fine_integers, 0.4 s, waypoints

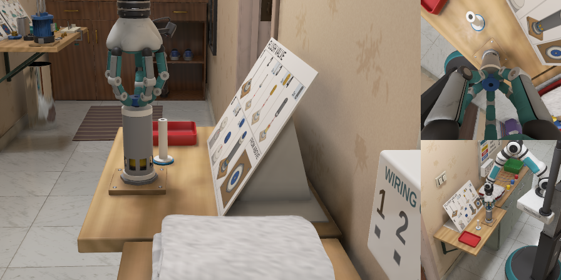R 461 193 923, 0 0 -100, 15 -99 0, 29, tips 0 -23 146, 21 -7 146, 13 18 146, -13 18 146, -21 -7 147. Camera 758 -690 1157, -16 93 -33, 98 18 2
46144,19308,92274,31312,2429,-29,2855,0,-2250,14635,2082,-669,14626,1329,1783,14634,-1331,1762,14606,-2107,-716,14667

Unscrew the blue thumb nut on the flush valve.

46060,19291,92328,27481,15165,-44,1293,0,-769,13869,122,-57,13473,156,278,13525,-83,23,13445,-20,-58,13426
